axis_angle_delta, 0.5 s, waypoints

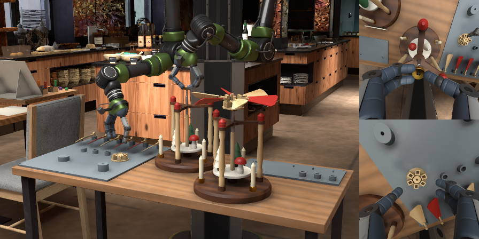R 318 -418 92, -4 -3 -100, -74 -67 5, 67, tips 0 -43 145, 12 42 146, -12 42 146. L 349 -154 279, 2 2 -100, -40 -91 -2, 15, tips 0 17 129, 12 -15 131, -12 -15 130. Base. Camera 2119 -200 539, -98 1 -21, 1 100 -1

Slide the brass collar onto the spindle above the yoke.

right position: 0.0 0.0 0.0; gripper: 6.7; thumb: 0.0 0.0 0.0; index: 0.0 0.0 0.0; middle: 0.0 0.0 0.0
left position: 0.0 0.0 -1.5; gripper: 0.0; thumb: 0.0 -0.4 -0.2; index: 0.0 0.3 -0.2; middle: 0.0 0.3 -0.2
base: 0.0 0.0 0.0
